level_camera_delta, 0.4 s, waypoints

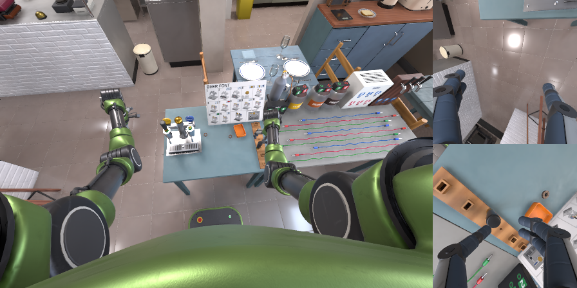R 284 904 493, -23 96 16, -78 -29 55, 46, tips 0 -32 145, 12 31 147, -12 31 146. L -505 772 542, -21 88 43, 5 45 -89, 126, tips 0 75 145, 12 -74 147, -12 -74 147. Base. Head -6 63. Camera 1816, 0 89 45, 100 0 0

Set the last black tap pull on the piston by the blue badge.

R512509494500429499501t500500500i500500500m500501500 L500500500 E499500
